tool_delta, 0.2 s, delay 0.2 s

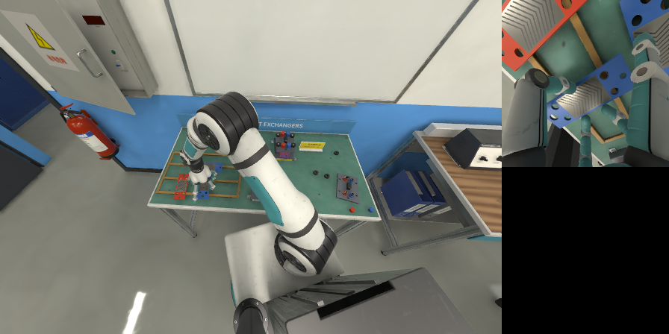R -243 783 440, 0 100 0, 100 0 3, 55, tips 0 -35 138, 101 -33 138, 20 29 139, -20 29 139, -105 -34 136. Base. Camera 828, 0 82 58, 100 0 0

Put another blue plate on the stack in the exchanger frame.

R500501497500500499485t500511494i494502503m497493497r503493497l508502505 B500500500
